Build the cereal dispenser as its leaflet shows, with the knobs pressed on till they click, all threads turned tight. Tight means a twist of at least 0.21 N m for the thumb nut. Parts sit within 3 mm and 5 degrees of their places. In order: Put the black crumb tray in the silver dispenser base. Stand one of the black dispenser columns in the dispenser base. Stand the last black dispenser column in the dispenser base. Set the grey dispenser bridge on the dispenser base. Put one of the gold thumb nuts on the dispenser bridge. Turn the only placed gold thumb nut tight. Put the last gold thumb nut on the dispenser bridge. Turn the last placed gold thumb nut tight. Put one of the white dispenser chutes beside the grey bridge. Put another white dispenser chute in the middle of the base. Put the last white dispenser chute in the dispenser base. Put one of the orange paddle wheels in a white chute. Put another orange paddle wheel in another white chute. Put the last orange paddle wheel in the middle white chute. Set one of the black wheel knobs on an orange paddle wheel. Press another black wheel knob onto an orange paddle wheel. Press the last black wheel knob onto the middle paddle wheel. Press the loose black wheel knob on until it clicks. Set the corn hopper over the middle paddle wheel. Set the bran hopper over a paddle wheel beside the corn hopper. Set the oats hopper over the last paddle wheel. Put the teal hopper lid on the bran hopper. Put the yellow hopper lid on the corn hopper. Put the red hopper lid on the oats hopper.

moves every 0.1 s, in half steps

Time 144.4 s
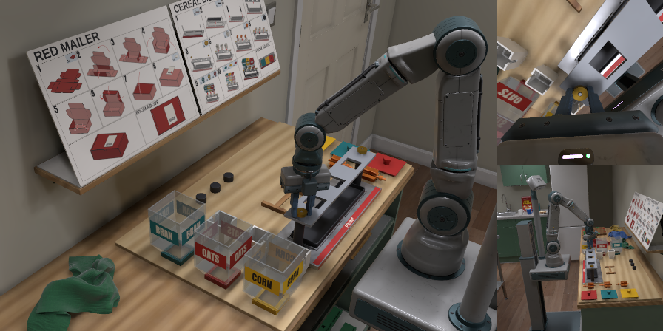C533 R540709516500600500598500520027e606593504

hold
hold
hold
R500496500
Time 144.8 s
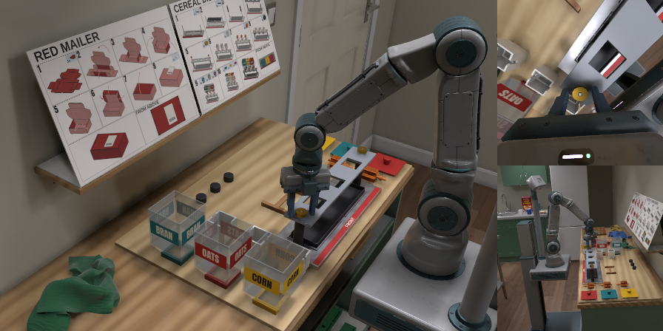C533 R540709516500600500598500518044e606593504

R500474500
R497452500500502500500
R480448499500514500500
R457460494500528500500
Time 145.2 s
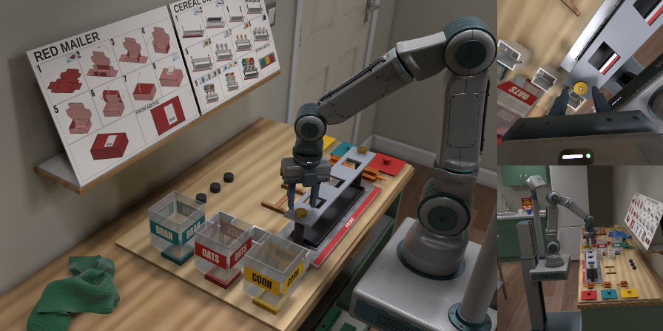C533 R539701516500600500599500515044e610592502

R430480489500546500500
R415496487500560500530
R414518486500566500500
R423538488499566502500
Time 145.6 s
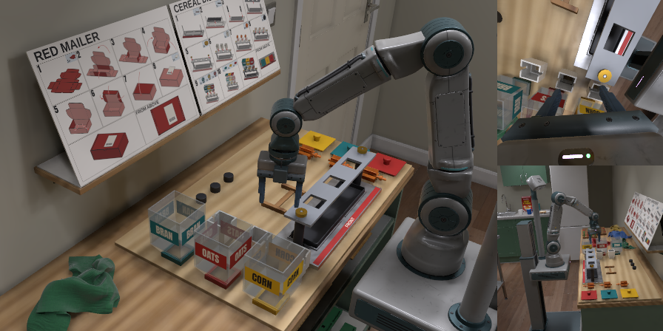C533 R524700513500600501597500478074e598594506

R440556490499558502500
R456566493499548502500
R473568495500530500500
R487558499500514500500
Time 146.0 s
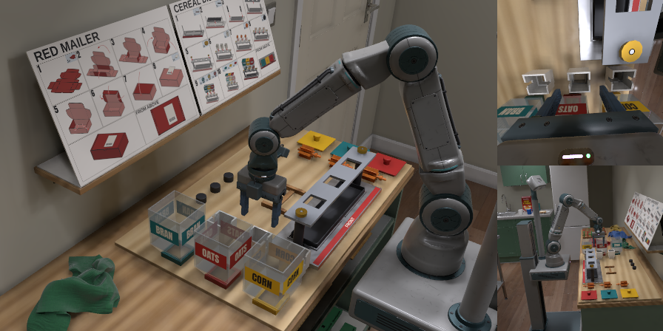C533 R514712512500600500585500447074e583599508

R497536500
hold
hold
hold
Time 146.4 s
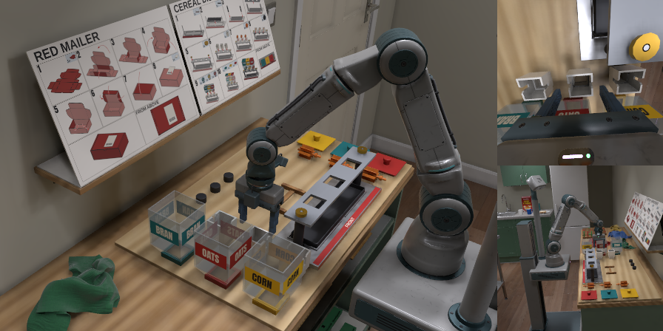C533 R514717512500600500584500445074e580601509

hold
R502522501
R503544503502502501500
R503558503
